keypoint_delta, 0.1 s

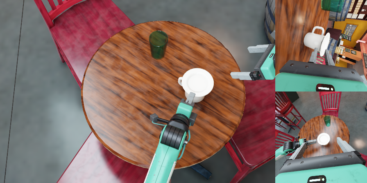R 304 1107 618, -66 66 36, 56 11 82, 110. L 157 1336 594, 36 40 84, 17 -91 37, 26. Camera 2180, -2 90 42, 100 3 0

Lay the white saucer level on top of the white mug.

R500500500500500500500500500 L487478472507462515493535487
